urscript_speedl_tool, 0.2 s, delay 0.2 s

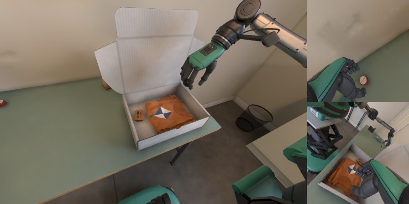R 177 242 328, 9 100 3, -92 9 -37, 32, tips 15 23 124, 21 70 125, 4 70 125, -13 71 122, -28 72 109. L -644 360 327, 1 100 -1, 45 -2 -89, 58, tips 15 -10 124, 21 -83 125, 4 -83 126, -13 -84 122, -28 -86 110. Base. Head -22 36. Camera 423, 6 73 68, 100 -8 0

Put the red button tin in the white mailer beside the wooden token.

speedl(in_tool([0.000, 0.000, 0.000, 0.00, 0.00, 0.00]), a=5) # right
rq_move(171) # right
set_thumb([0.000, 0.000, 0.000]) # right
set_index([0.000, 0.000, 0.000]) # right
set_middle([0.000, 0.000, 0.000]) # right
set_ring([0.000, 0.000, 0.000]) # right
set_little([0.000, 0.000, 0.000]) # right
speedl(in_tool([0.000, -0.004, 0.000, 0.00, 0.00, 0.00]), a=5) # left
rq_move(101) # left
set_thumb([0.000, 0.000, 0.000]) # left
set_index([0.000, 0.000, 0.000]) # left
set_middle([0.000, 0.000, 0.000]) # left
set_ring([0.000, 0.000, 0.000]) # left
set_little([0.000, 0.000, 0.000]) # left
set_base([0.000, 0.000, 0.00])
set_head([0.00, 0.00])
